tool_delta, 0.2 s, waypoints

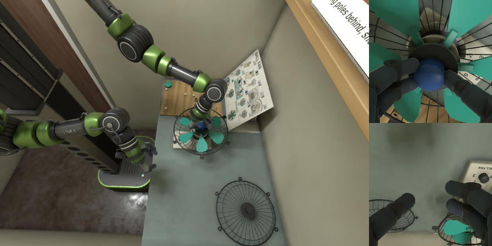R -128 653 214, 34 94 6, -18 0 98, 34, tips 0 -26 146, 12 25 146, -12 25 147. L 82 689 394, 12 99 6, -90 14 -42, 24, tips 0 21 144, 12 -20 146, -12 -20 146. Base. Camera 877, 0 86 51, 100 0 0

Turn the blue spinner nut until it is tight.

R500500500500500500501t500500500 L499500499499508567485t500479491i500517494m500518494 B500500500
